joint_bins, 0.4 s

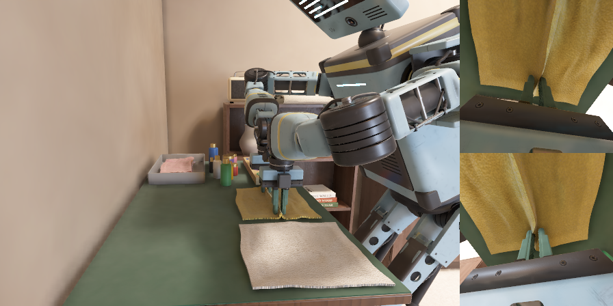R joints 121 22 -121 116 80 -62 6, 387 -82 16, 1 0 -100, 100 -1 1, 11. L joints 100 31 -98 117 -110 82 -2, 388 97 16, 0 0 -100, -100 0 0, 11. Torso joints 411. Base. Camera 594 843 338, -9 -97 -21, -100 9 0

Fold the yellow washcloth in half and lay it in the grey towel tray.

128 127 128 128 129 127 128 16 128 129 128 128 128 128 128 17 128 128 128 128
